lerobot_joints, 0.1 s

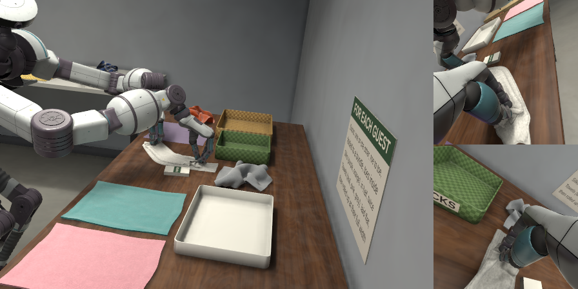R joints 110 21 -72 81 41 -80 60, 937 1 836, 3 0 -100, 100 -7 3, 0, tips 21 49 154, 30 64 155, 6 61 155. L joints 95 51 -57 112 78 -67 -3, 716 123 835, 1 -2 -100, -54 84 -2, 0, tips 20 -47 154, 28 -65 155, 4 -59 154. Torso joints 291. Base. Camera 1146 -1434 1402, -10 94 -33, 99 14 9
{"right_j1.pos": 110.4, "right_j2.pos": 21.4, "right_j3.pos": -71.6, "right_j4.pos": 81.1, "right_j5.pos": 40.5, "right_j6.pos": -80.2, "right_j7.pos": 59.8, "right_grip.pos": 0, "right_thumb_x.pos": 21.3, "right_thumb_y.pos": 48.7, "right_thumb_z.pos": 153.8, "right_index_x.pos": 29.7, "right_index_y.pos": 63.6, "right_index_z.pos": 154.8, "right_middle_x.pos": 6.4, "right_middle_y.pos": 61.2, "right_middle_z.pos": 154.8, "left_j1.pos": 95.5, "left_j2.pos": 50.7, "left_j3.pos": -57.0, "left_j4.pos": 111.9, "left_j5.pos": 78.2, "left_j6.pos": -66.5, "left_j7.pos": -3.4, "left_grip.pos": 0, "left_thumb_x.pos": 20.3, "left_thumb_y.pos": -46.7, "left_thumb_z.pos": 153.8, "left_index_x.pos": 28.3, "left_index_y.pos": -64.5, "left_index_z.pos": 155.3, "left_middle_x.pos": 4.3, "left_middle_y.pos": -59.4, "left_middle_z.pos": 153.9, "t1.pos": 291.4, "forward.pos": 0.0, "left.pos": 0.0, "turn_left.pos": 0.0}

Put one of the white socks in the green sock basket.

{"right_j1.pos": 109.6, "right_j2.pos": 21.2, "right_j3.pos": -71.7, "right_j4.pos": 80.8, "right_j5.pos": 39.9, "right_j6.pos": -79.5, "right_j7.pos": 60.0, "right_grip.pos": 0, "right_thumb_x.pos": 25.3, "right_thumb_y.pos": 82.1, "right_thumb_z.pos": 138.2, "right_index_x.pos": 28.6, "right_index_y.pos": 42.0, "right_index_z.pos": 144.4, "right_middle_x.pos": 6.8, "right_middle_y.pos": 50.3, "right_middle_z.pos": 148.8, "left_j1.pos": 95.0, "left_j2.pos": 50.8, "left_j3.pos": -57.7, "left_j4.pos": 111.6, "left_j5.pos": 77.8, "left_j6.pos": -65.5, "left_j7.pos": -3.9, "left_grip.pos": 0, "left_thumb_x.pos": 25.3, "left_thumb_y.pos": -80.9, "left_thumb_z.pos": 139.2, "left_index_x.pos": 28.8, "left_index_y.pos": -40.4, "left_index_z.pos": 144.4, "left_middle_x.pos": 6.7, "left_middle_y.pos": -50.6, "left_middle_z.pos": 149.0, "t1.pos": 291.8, "forward.pos": 0.0, "left.pos": 0.1, "turn_left.pos": 0.0}
